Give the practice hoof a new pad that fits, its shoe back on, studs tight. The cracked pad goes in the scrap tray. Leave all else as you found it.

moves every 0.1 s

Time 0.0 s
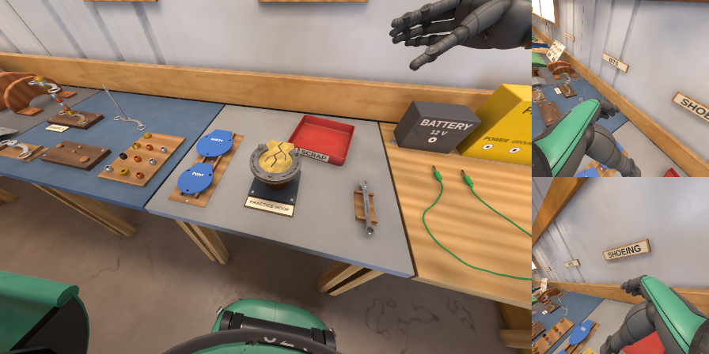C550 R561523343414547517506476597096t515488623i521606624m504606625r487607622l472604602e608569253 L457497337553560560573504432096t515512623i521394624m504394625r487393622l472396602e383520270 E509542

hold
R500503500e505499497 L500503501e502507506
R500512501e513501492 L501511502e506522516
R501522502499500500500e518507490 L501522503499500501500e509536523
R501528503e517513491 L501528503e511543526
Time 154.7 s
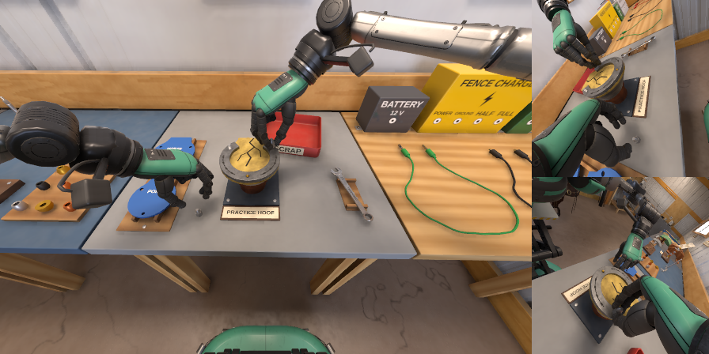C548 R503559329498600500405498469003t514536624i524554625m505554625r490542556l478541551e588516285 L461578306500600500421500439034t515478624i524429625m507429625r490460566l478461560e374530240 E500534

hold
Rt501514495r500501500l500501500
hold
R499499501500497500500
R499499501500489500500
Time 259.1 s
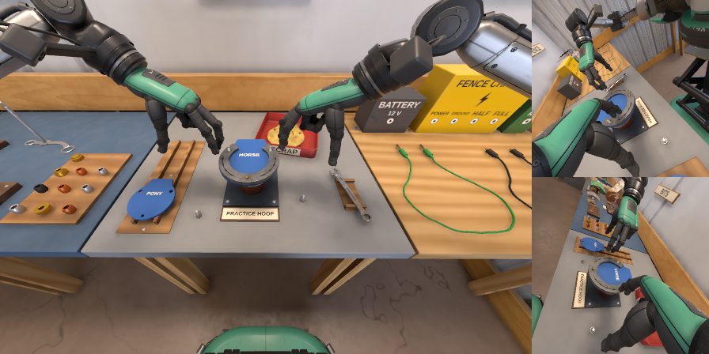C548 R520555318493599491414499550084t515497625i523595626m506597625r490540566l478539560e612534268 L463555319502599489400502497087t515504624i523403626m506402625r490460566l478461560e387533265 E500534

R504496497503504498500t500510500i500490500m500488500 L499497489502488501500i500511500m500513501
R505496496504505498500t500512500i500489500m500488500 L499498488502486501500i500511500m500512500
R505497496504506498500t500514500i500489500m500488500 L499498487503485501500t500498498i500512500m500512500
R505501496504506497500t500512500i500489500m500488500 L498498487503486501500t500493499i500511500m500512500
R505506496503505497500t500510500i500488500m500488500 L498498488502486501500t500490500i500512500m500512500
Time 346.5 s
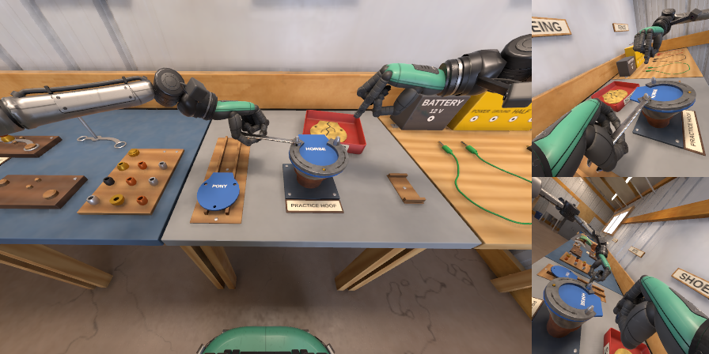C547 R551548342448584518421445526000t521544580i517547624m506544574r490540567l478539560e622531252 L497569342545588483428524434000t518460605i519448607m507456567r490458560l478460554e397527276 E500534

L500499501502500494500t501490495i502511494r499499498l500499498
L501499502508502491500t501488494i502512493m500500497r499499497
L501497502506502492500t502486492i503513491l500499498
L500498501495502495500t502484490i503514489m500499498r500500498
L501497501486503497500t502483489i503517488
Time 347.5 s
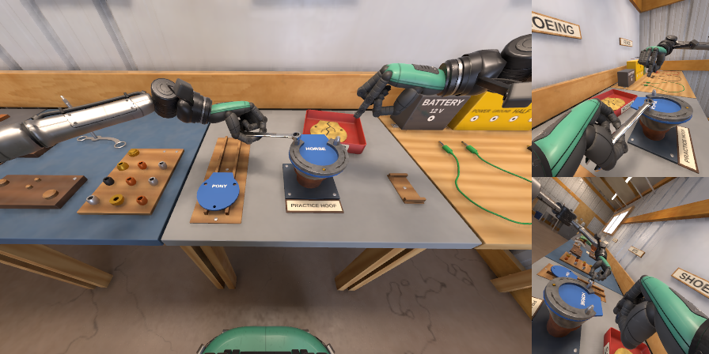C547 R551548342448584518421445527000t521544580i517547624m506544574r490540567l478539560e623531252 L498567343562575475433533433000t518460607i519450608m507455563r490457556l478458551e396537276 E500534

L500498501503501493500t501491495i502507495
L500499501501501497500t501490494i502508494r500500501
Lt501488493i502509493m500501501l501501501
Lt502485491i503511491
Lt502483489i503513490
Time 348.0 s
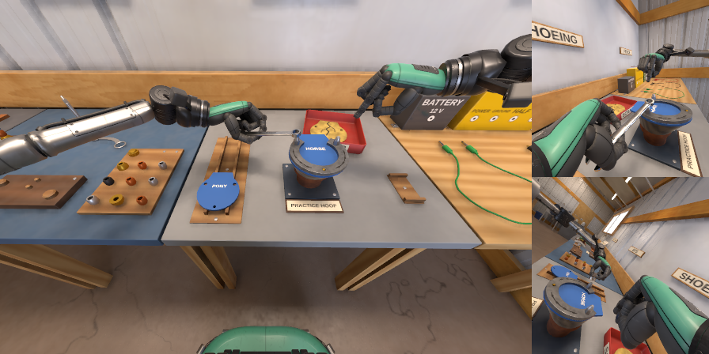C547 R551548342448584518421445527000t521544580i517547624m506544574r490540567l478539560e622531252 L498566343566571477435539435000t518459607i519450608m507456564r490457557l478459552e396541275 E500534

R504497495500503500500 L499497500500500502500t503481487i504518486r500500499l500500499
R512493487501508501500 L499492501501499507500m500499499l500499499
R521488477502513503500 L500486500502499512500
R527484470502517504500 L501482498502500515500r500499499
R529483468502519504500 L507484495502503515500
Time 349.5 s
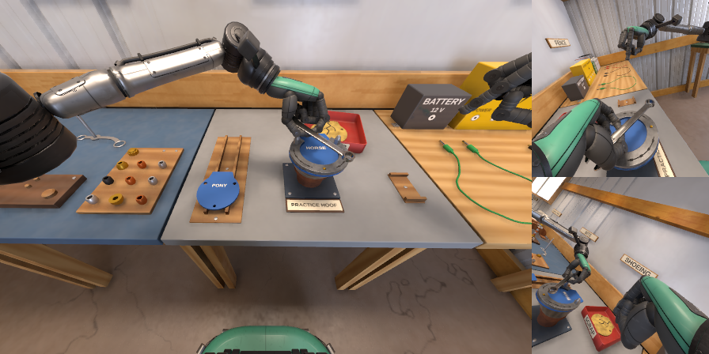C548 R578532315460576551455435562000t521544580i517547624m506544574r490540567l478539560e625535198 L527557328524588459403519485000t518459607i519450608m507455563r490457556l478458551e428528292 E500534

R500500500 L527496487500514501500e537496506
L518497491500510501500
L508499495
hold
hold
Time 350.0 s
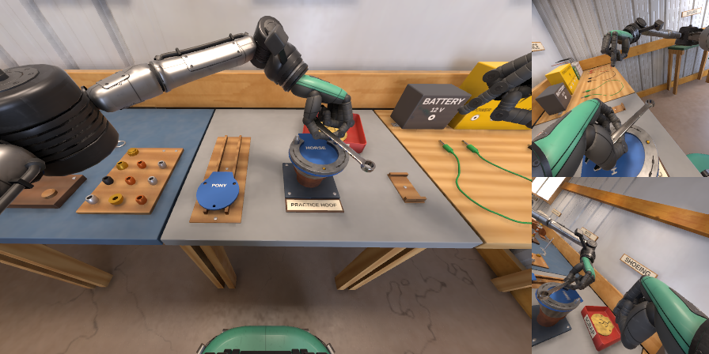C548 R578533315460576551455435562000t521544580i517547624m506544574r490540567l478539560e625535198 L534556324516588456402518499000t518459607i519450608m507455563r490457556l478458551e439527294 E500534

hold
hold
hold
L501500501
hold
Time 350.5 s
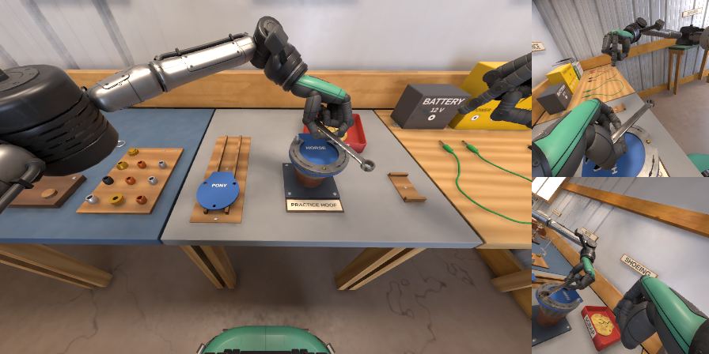C548 R578533315460576551455435562000t521544580i517547624m506544574r490540567l478539560e625535198 L534556324517588456402518499000t518459607i519450608m507455563r490457556l478458551e439527294 E500534

hold
hold
B500498500
B500490500
B501479500
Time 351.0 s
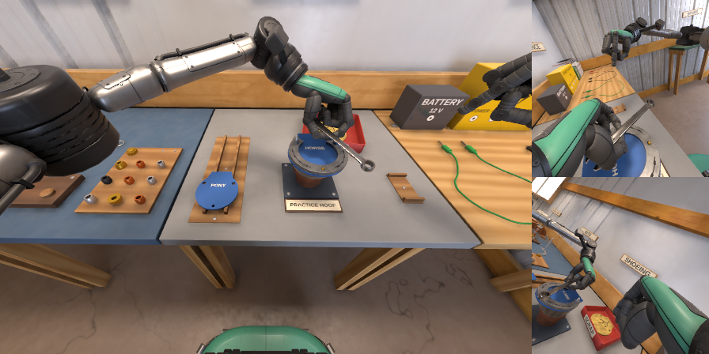C548 R578532315460576551455435562000t521544580i517547624m506544574r490540567l478539560e625535198 L535556325517588456402518499000t518459607i519450608m507455563r490457556l478458551e439527294 E500534

L503500500 B501468499
B501459499
B501451499
B502446500
B502443499
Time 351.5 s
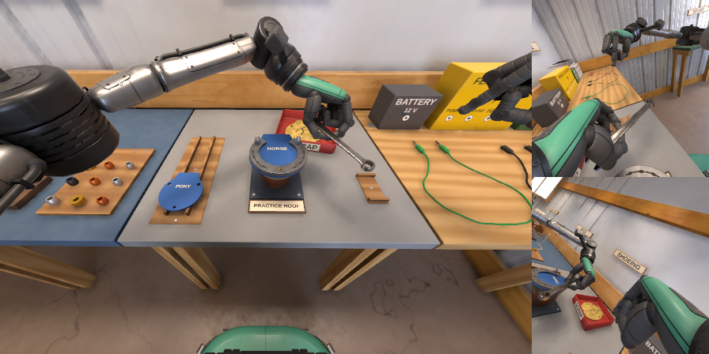C548 R578532315460576551455435562000t521544580i517547624m506544574r490540567l478539560e625535198 L535556325517588456402518499000t518459607i519450608m507455563r490457556l478458551e439527294 E500534

B502443499
B502444499
B502448499
B501453499
B501461499
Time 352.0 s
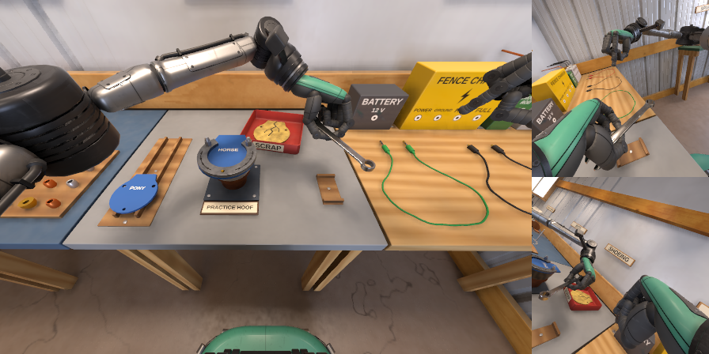C548 R578533315460576551456435562000t521544580i517547624m506544574r490540567l478539560e622535198 L535556325516588456402518499000t518459607i519450608m507455563r490457556l478458551e437527294 E500534

B501471500
B501482500
hold
hold
hold
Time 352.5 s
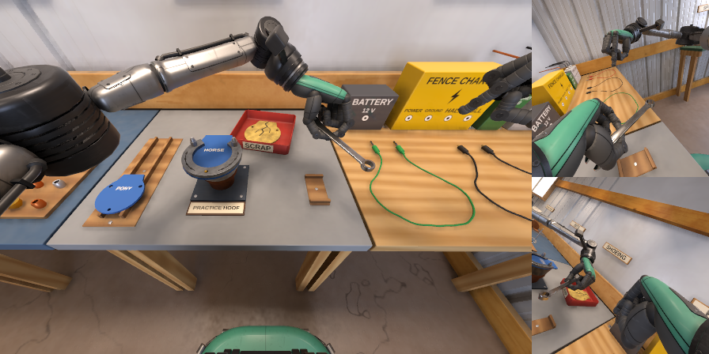C548 R578533315460576551455435562000t521544580i517547624m506544574r490540567l478539560e625535198 L535556325517588456402518499000t518459607i519450608m507455563r490457556l478458551e440527294 E500534

R499499499
hold
hold
hold
L499499500
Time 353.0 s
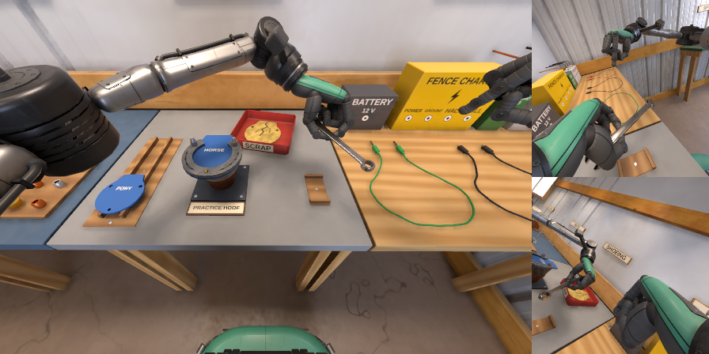C548 R578533315460576551455435562000t521544580i517547624m506544574r490540567l478539560e625535198 L535556325517588456402518499000t518459607i519450608m507455563r490457556l478458551e439527294 E500534

hold
hold
L500501500
L501508501502504502500
L501518502505508504500
L502526503508512506500
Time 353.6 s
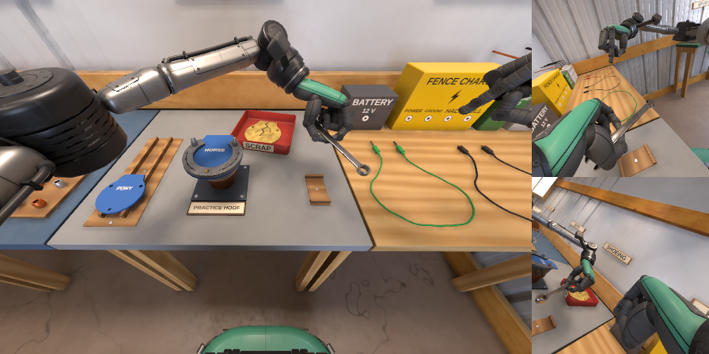C548 R578532315460576551455435562000t521544580i517547624m506544574r490540567l478539560e625535198 L535559325512590458401515504000t518459607i519450608m507455563r490457556l478458551e443528294 E500534

L502531504509514507500
L503533503509515507500
L503534503509515507500
L502533503508514507500
L501532503506513507500
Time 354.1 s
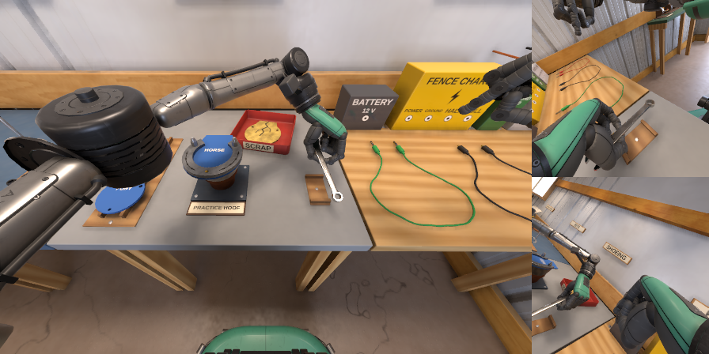C548 R578533315460576551455435562000t521544580i517547624m506544574r490540567l478539560e625535198 L535576328492596472405501531000t518459607i519450608m507455563r490457556l478458551e457532293 E500534

L501528502502509506500
L501523500499504505500
L501517500499501502500t503483488i504516487
L500512500502500499500t502484490i503515489m500500499l500500499
L499509501507498495500t502486491i503513490
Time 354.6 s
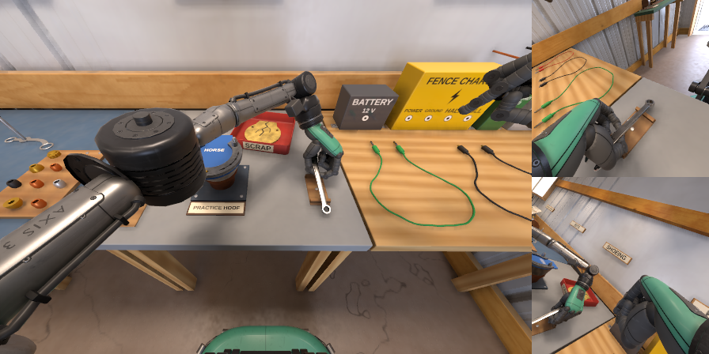C548 R578533315460576551455435562000t521544580i517547624m506544574r490540567l478539560e625535198 L535588328484595475408495538000t518459607i519450608m507454563r490457556l478458551e466537291 E500534

L498507501511496491500t502485491i503514490
L497506500513495489500t501487492i502510492m500501501l501500501
L497506499513495488500t502486491i503511492r500501501
L498506500512496489500i503512491m500501502
L498505500510496491500t502484489i503513490
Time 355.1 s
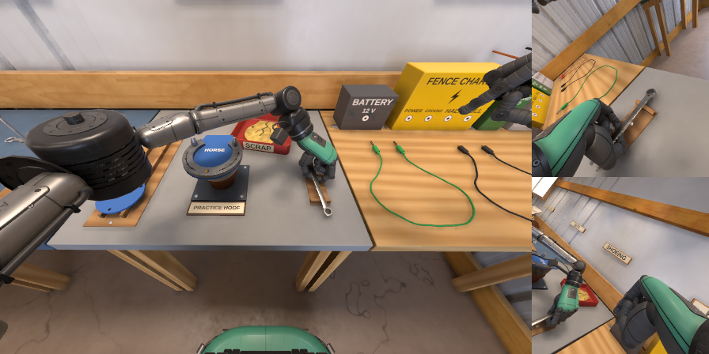C548 R578533315460576551455435561000t521544580i517547624m506544574r490540567l478539560e625535198 L535592329503600495405504532000t518459607i519450608m507456563r490457557l478458551e444539294 E500534

L499503500506498495500
L499501499502499498500
L500501500t502485491i503512491m500499499r500499499l500500499
Lt501490493i502508494m500500497r500499498l500499498
Lt501493495i502505496m500500498
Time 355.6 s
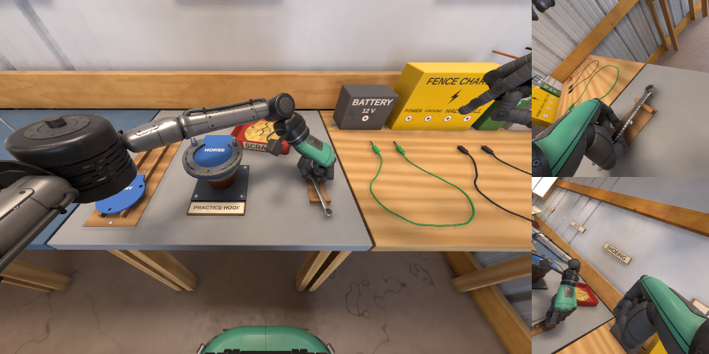C548 R578533315460576551455435561000t521544580i517547624m506544574r490540567l478539560e625535198 L535592330507600500405507530000t518459607i519450608m507455563r490457556l478458550e439540294 E500534

L500500500t500501501i500498502m500501501r500501501l500501501
L500499500t498518510i498480511m500502507r500501504l500502502
Lt497533513i496466513m500501508r500501506l501502507
L500498501t498535511i496469508r500502508l501502506
L498500502t498530506i497474504m499499506
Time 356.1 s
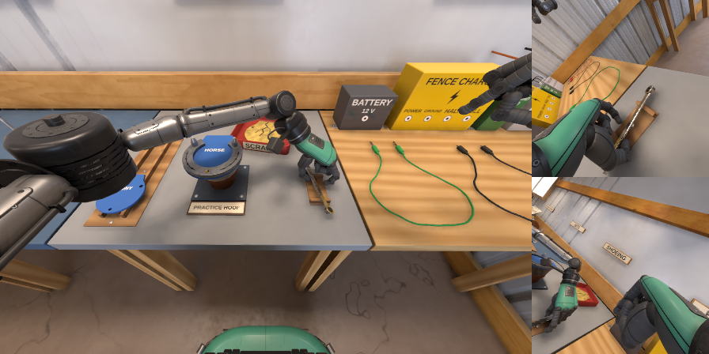C547 R578532315460576551455435561000t521544580i517547624m506544574r490540567l478539560e625536198 L535591329508600500405507530024t518477617i518420620m507457570r490459562l479460556e439539294 E500534

L497502503t498529503i497490501r500501504
L497502503t498525500i499498500l500500502
L499498501t501511500
L499494500t497503500i500502500r500500501l500500502e499495500
L500489500t497496500i500501500e499492500
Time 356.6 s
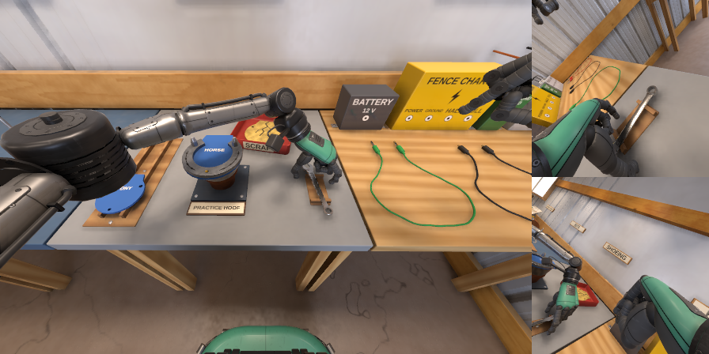C548 R578533315460576551455435562000t521544580i517547624m506544574r490540567l478539560e625535198 L535590329507600500405507530055t516504620i515411621m506456574r490460566l478461559e439538294 E500534

L500485500t498492500i500502500
L500484499t500492500
L500482500t500494500
L500482500t501497500
L500487500t500499500
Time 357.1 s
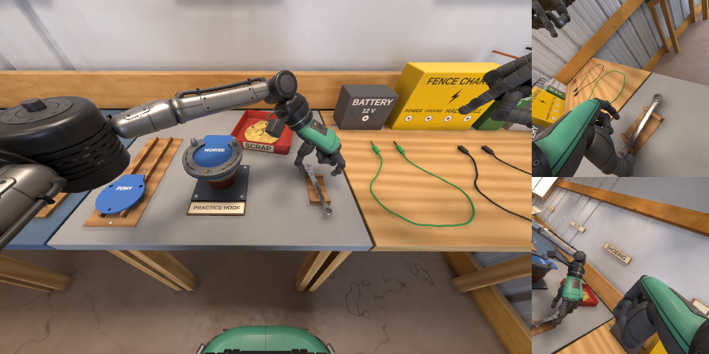C548 R578533315460576551455435562000t521544580i517547624m506544574r490540567l478539560e625535198 L535582330507600500405507530045t514494620i515413621m506456574r490460566l478461559e439534294 E500534

hold
hold
Lt501500500
Ri500501500
Rt499501506i499508502
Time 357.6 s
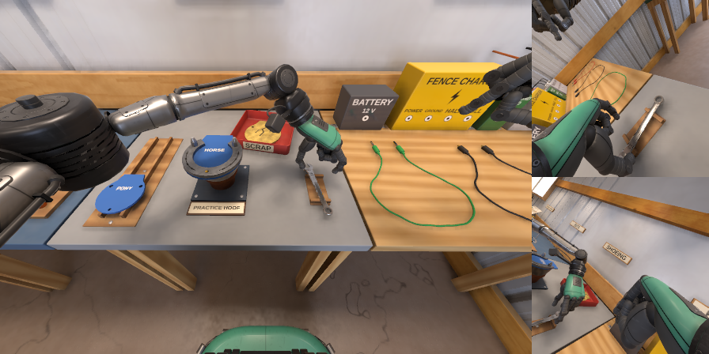C548 R578533315460576551455435562000t521544581i517547624m506544574r490540567l478539560e625535198 L535580330507600500405507530044t515494620i515413621m506456574r490460566l478461559e439534294 E500534

Rt498493527i498526505
Rt496471542i497544503
Rt495452535i499544499l501500500
Rt496452516i500536495
Rt498471502
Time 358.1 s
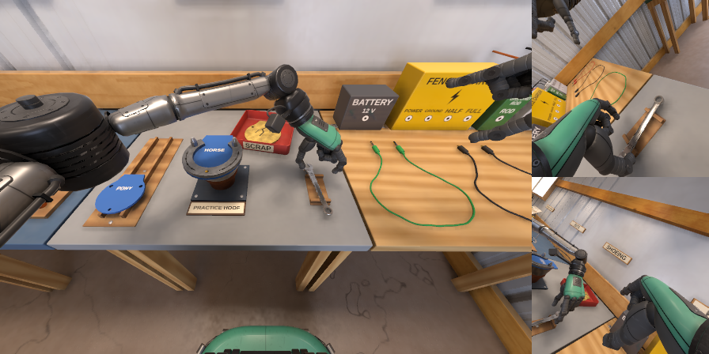C548 R578533315460576551455435562053t516501625i515594627m506544574r490540567l478539560e625535198 L535580330507600500405507530044t515494620i515413621m506456574r490460566l478461559e439534294 E500534

Rt499487498
hold
Rt500502501i500497501 L499498500t500499498i500502496
Rt500509501i500491502 L490489501500498498500t500494491i500508488
Rt500512501i500489501 L480477502500495496500t501488487i501511488
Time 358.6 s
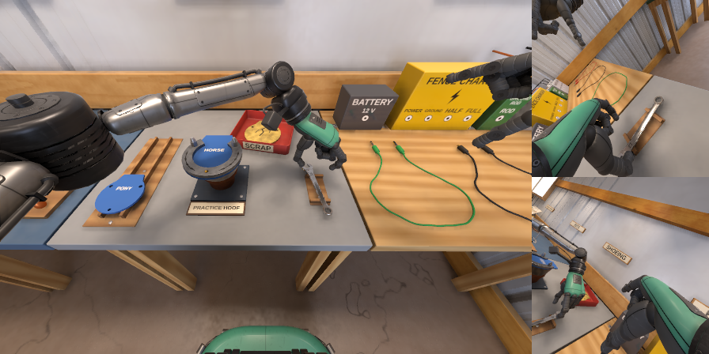C548 R578533315460576551455435562063t515493624i515599626m506544574r490540567l479539560e625535198 L532577330509600500404509528036t515489615i515420613m506456574r490460566l478461559e437533294 E500534

Rt500512500i500488499 L469466503500493494500t501489489i501511492e461488493
Rt500508500i500489493 L463461503500492493500t501490494i501510497e457487490
Ri500488485 L461458504499491492500t501495498i501506499e457488487
R499500500t500500497i501489484 L461458505499491492500i501504500e459491484
R494504502498496498500t500505493i501490489 L459461505499491492500e461493482
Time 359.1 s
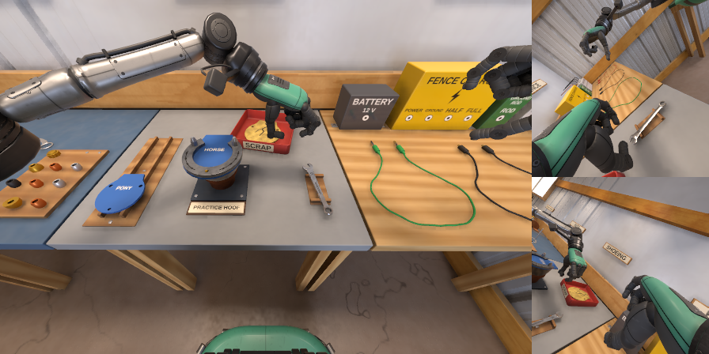C548 R578532315460576551455435561043t515504624i516580611m506544574r490540567l479539560e625535198 L516559332520598502403520515019t517478606i517431608m506456574r490460566l478461559e416527288 E500534

R487509504496491495500t501511485i501490496 L456465505499490492500t500499500i500501500
R481514507495487493500t501511484i501494499 L450476505499490492500t500499500
R477517509494485492500t501510488i501495500 L446487506499490491500t500499500i500503499r500500499
R475517510493484492500t500509495 L443495506499490491500i499500500r499500500e459510467
R474517509493484491500t500505499i500498500 L443499506500490492500t500498500i500499500e464509467
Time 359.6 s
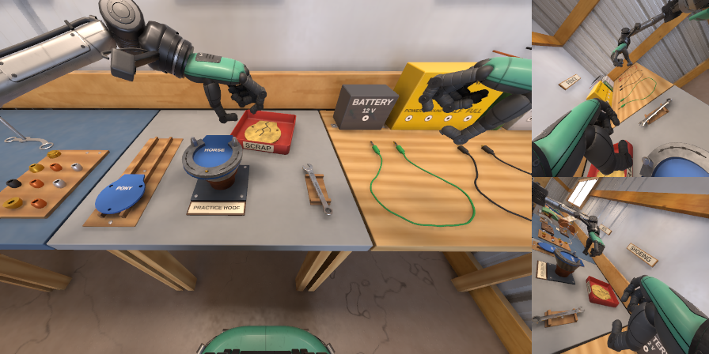C548 R569540318459585535436447555022t516520607i517569607m506544574r490540567l479539560e628533212 L491548335535593506406535497016t517476606i517433607m506456574r490460566l478461559e395530274 E500534

R474518509493484491500t500504499i501493498m500500498r500500498l500501498 L443500505500490492500e468509466
R474518509493484491500t501500500i500499500m501500500r500500499l500501500 L443500505499490492500t500499500e473510467
R474517509493484491500t501502500m500500501 L442499506499490492500r501500500e476508466
R474518508493484491500t500502500i499503501r500500501l501500501 L443500506499490492500e480506468
R474518509494484491500 L449500505499491493500
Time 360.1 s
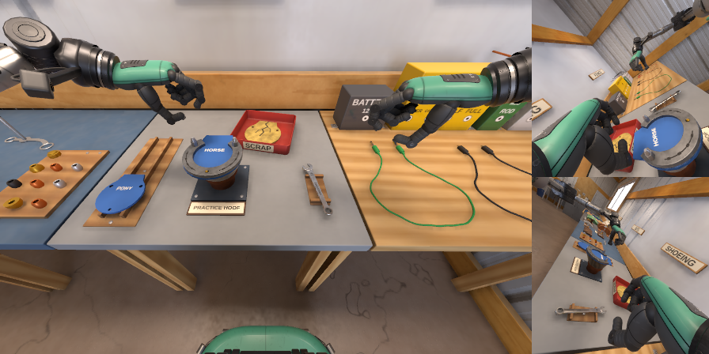C548 R554551322468594510413467536016t517525606i517568607m506544574r490540566l479539560e628532235 L459548339548587514416550479016t517475606i517431608m506456574r490460566l478461559e381534257 E500534

R474518509494484492500t500501500 L458499504500493494500
R474518509493484492500 L475500502500496496500
R474518509493484491500
R474518508494484491500
R474518508493484491500 L501500500
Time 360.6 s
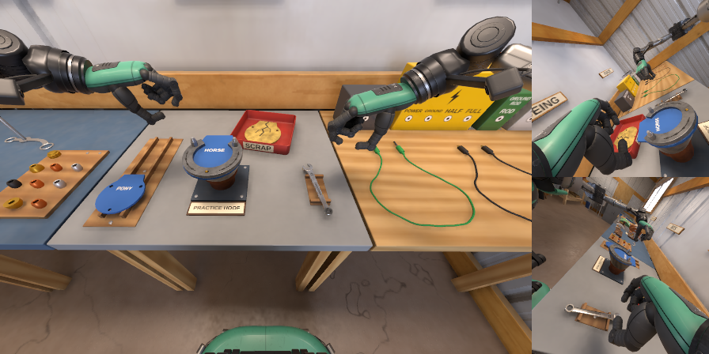C548 R543559325481598494403482515016t517525606i517568608m506544574r490540566l479539560e619531258 L451548340551584516420554474016t517475606i517431608m506456574r490460566l478461559e378535251 E500534

R474518508493484491500e471498542
R473519508494484492500e468497540
R476528507495486493500e470502533
R480538506495489494500e474508525
R488543503497494496500
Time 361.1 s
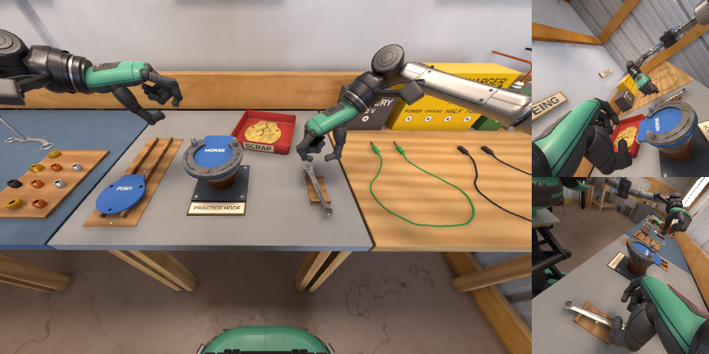C548 R530575329500598479401497489016t517525606i517568608m506544574r490540566l479539560e604532277 L451548340551584516420554474016t517475606i517431608m506456574r490460566l478461559e378536251 E500534

R495540501
R500525500
R501509499
hold
hold
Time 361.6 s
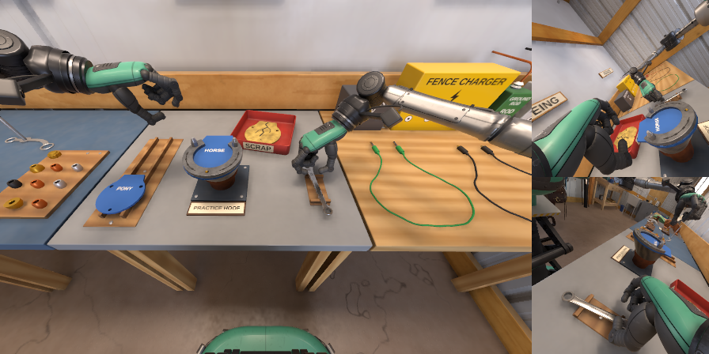C548 R530584329500598479401498488016t517525606i517568608m506544574r490540566l479539560e602537278 L451548340551584516420554474016t517475606i517431608m506456574r490460566l478461559e378536251 E500534

hold
R500500500 L500500500
hold
R499500500
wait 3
R503509500500499500500
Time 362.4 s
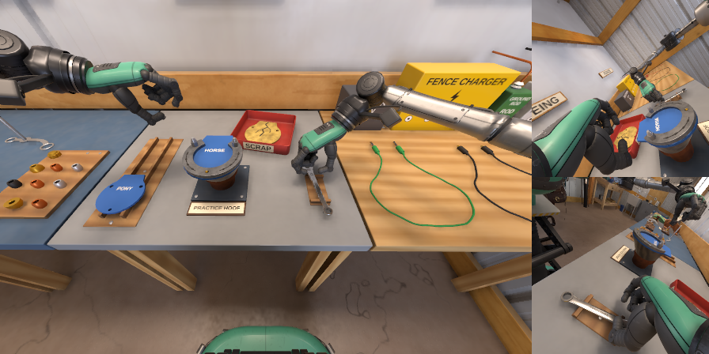C548 R529584329500598479401498488016t517525606i517568608m506544574r490540566l479539560e602537278 L451548340551584516420554474016t517475606i517431608m506456574r490460566l478461559e378536251 E500534

R505518500501498500500
R504523500
R503521500500499499500
R502517500500499499500e499503501
R501512500e499501501
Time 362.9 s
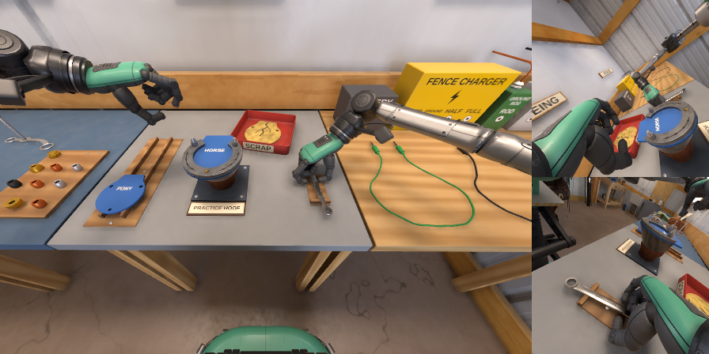C548 R531594329501598479401498486016t517525606i517568608m506544574r490540566l479539560e602540278 L451548340551584516420554474016t517475606i517431608m506456574r490460566l478461559e378536251 E500534

R500508500
hold
Rt499500501
hold
Rt499502501i500497500
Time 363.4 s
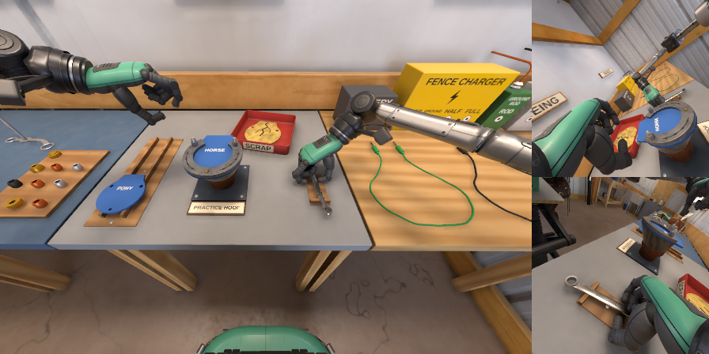C547 R531594330502598481401499486015t518526605i517568608m506544573r490540566l479539560e602540279 L451548340551584516420554475016t517475606i517431608m506456574r490460566l478461559e378536251 E500534

Rt500504501i501495500
Ri500499500
Ri500500499
Rt499503501
hold
Rt499501500i500497499m500500501
Rt500508498i502490496m500500499r500500498l500500498
Rt501514495i503484493m500500497r500500497
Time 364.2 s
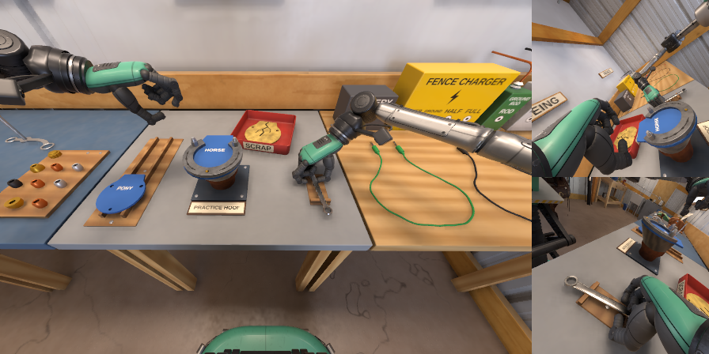C547 R531594329501598481401499486011t518529604i517567607m506544572r490540566l479539559e602540278 L451548340551584516420554475016t517475606i517431608m506456574r490460566l478461559e378536251 E500534

Rt501515495i503483492m500500497l501500497
Rt500513496i503483493m500500497r500500497
Ri503485493m500500497r500500497l501501497
Rt499506498i503485493m500500497r500500497
Rt500506497i503485493m500500497r500500497l500500498
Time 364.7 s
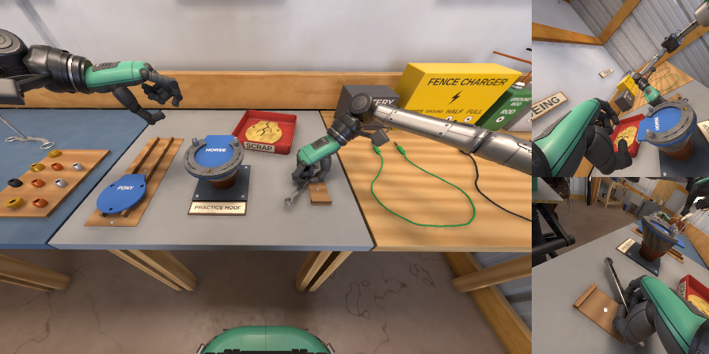C548 R530595329501598480401498486000t520544601i519561605m506544567r490540561l479540555e602540279 L451548340551584516420554475016t517475606i517431608m506456574r490460566l478461559e379536251 E500534

Rt500504498i501489496m500501498r500501497l500500498
Rt500507497i501489496l500500498
R501501500496496501500t501509496i502488495m500501499r500501498l500501498
R501498499492492502500t501510495i502487494r500501498l500501498
R501492499488490504500t501511494i502487493
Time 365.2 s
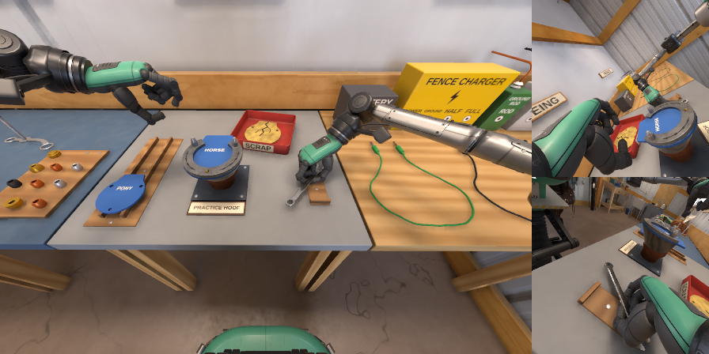C548 R531594329501597475402496481000t519543603i520553605m506545563r490541557l478541552e600541280 L451548340551584516420554474016t517475606i517431608m506456574r490460566l478461559e378536251 E500534

R500482499486490505500t501513493i502486492r500501499l500501499
R499469499485496505500r500501499
R497461499486504505500t501512493i502487492m500500499e494491504
R496461499491513504500t501510494i502489493r499501499
R496466499497518502500t501512493i502487492
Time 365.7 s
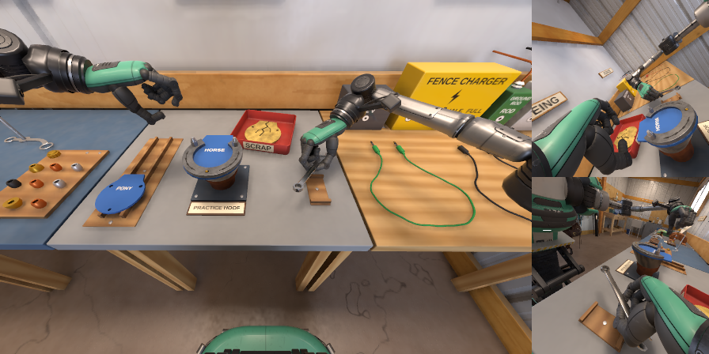C548 R530581327494589455403484480000t519543604i520553607m506545563r490542556l478542551e595539283 L451548340551584516420554474016t517475606i517431608m506456574r490460566l478461559e378535251 E500534

R496470499500520501500t502514491i503486490
R496471500500520501500t502515491i503485490r500501500
R495471500500520501500t502516490
R493472501500520502500
R490476503500520502500i503484489e514489487
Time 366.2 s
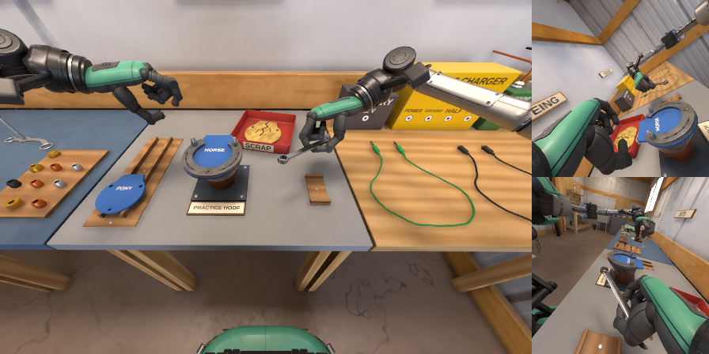C548 R527565328476589461403482518000t519543605i519552607m506545562r490543556l478542551e606534275 L451548340551584516420554474016t517475606i517431608m506456574r490460566l478461559e378535251 E500534

R485481507500520501500
R477487512500520500500
R471494516500520500500t502516489
R467498519500520501500
R466499520500519501500e490490509
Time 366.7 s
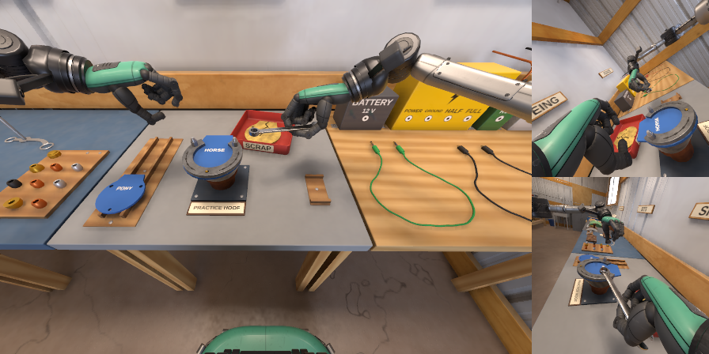C548 R514559335463588471416481551000t518543605i519552608m506545562r490543556l478542551e607530274 L451548340551584516420554474016t517475606i517431608m506456574r490460566l478461559e378536251 E500534

R469499517500517500500
R475499514500515500500
R485499508501509500500
hold
hold
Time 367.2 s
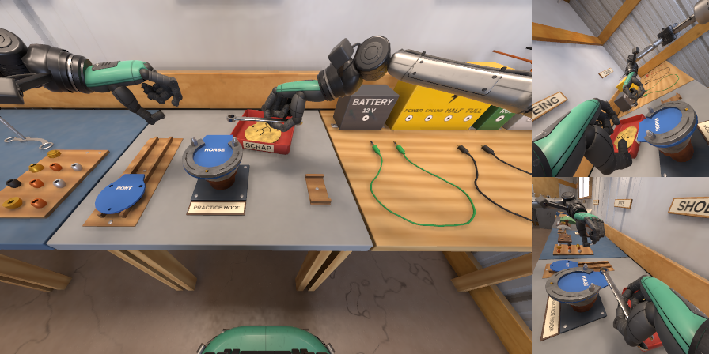C548 R503558341458588479428481567000t518543605i519552608m506545562r490543556l478542551e603526277 L451547340551584516420554475016t517475606i517431608m506456574r490460566l478461559e378535251 E500534

R501500500
hold
R500502500501497500500
R500504501503493499500
R500505501505488498500
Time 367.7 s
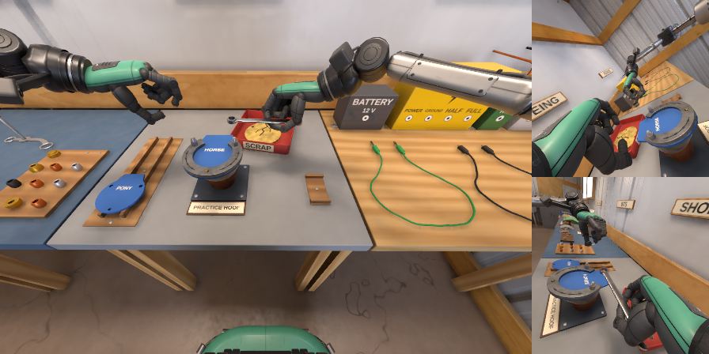C548 R503559341458589479426480565000t518543605i519552608m506545562r490543556l478542551e602527278 L451547340551584516420554474016t517475606i517431608m506456574r490460566l478461559e378535251 E500534

R500506501506486498500
R500506501506485498500
R500507500506486498500
R500506500506490498500
R500507500505494498500
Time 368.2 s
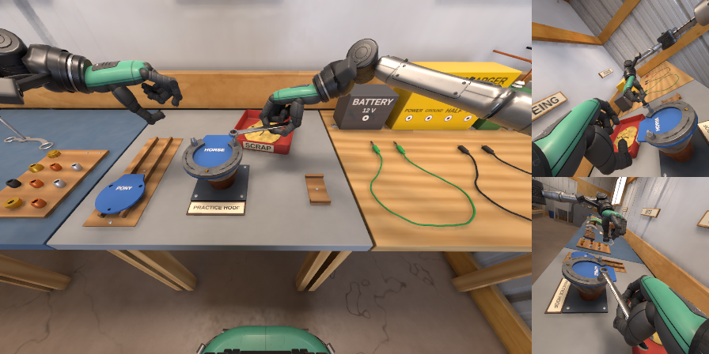C548 R504563341467592480412478542000t518543605i519552608m506545562r490543556l478542551e598531281 L451547340551584516420554474016t517475606i517431608m506456574r490460566l478461559e378535251 E500534

R500509500504497497500e498498501
R500510499504499497500
R501506499507501499500
R503503498508503502500
R501500497502504501500
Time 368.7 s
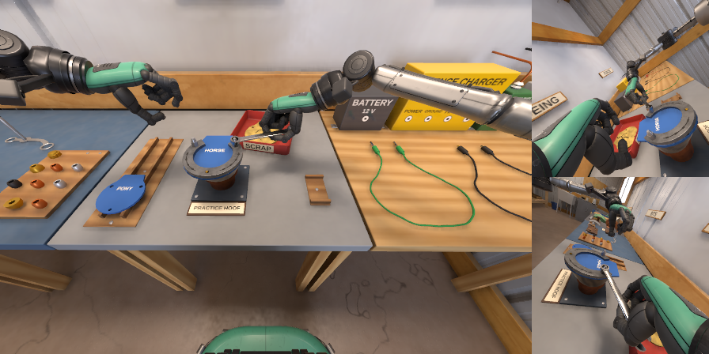C548 R504567342469595490411475538000t518543605i519552608m506545562r490543556l478542551e600532280 L451548340551584516420554474016t517475606i517431608m506456574r490460566l478461559e378536251 E500534

R499499495494504498500
R500499496489504497500
R502500497490504497500
R501500497498504499500
R499500496506503501500
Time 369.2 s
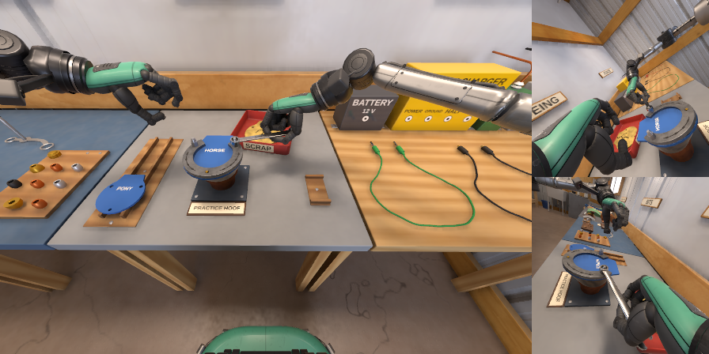C548 R505567340471594482413483547000t518543605i519552608m506545562r490543556l478542551e600530280 L451548340551584516420554474016t517475606i517431608m506456574r490460566l478461559e378536251 E500534

R501499496511503503500
R503499496510503503500
R502500496503504501500e507495494
R498501497494503499500
R498501501491498498500
